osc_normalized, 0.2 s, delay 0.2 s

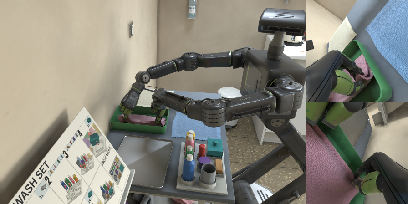R 707 -102 53, 43 -11 -90, 23 97 -1, 0, tips 14 44 123, 16 60 125, 7 45 63, -10 43 56, -22 42 51. L 537 -61 49, 20 -6 -98, 23 97 -1, 3, tips 15 -34 125, 24 -52 126, 7 -52 126, -10 -43 56, -22 -42 51. Base. Camera 639 1171 818, -5 -88 -47, -100 5 1

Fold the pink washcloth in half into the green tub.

[0.011, 0.040, -0.044, 0.000, 0.000, 0.000, 1.00, 0.000, 0.000, 0.000, 0.000, 0.000, 0.000, 0.000, 0.000, 0.000, 0.000, 0.000, 0.000, 0.000, 0.000, 0.000, 0.008, 0.028, -0.034, 0.000, 0.000, 0.000, 1.00, 0.000, 0.000, 0.000, 0.000, 0.000, 0.000, 0.000, 0.000, 0.000, 0.000, 0.000, 0.000, 0.000, 0.000, 0.000, 0.000, 0.000, 0.000]
